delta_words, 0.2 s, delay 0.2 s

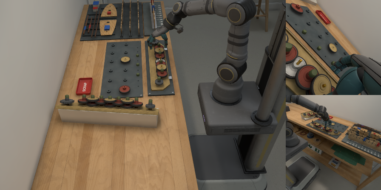R 49 787 1206, 0 100 1, -100 0 -2, 60, tips 13 3 104, 20 76 105, 6 75 105. Base. Camera 1673, -2 68 73, 100 4 0

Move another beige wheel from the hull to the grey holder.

R right 5 down 8 near 1 tipaway 0 open 1t500499500i500500500m500500500 B500500500
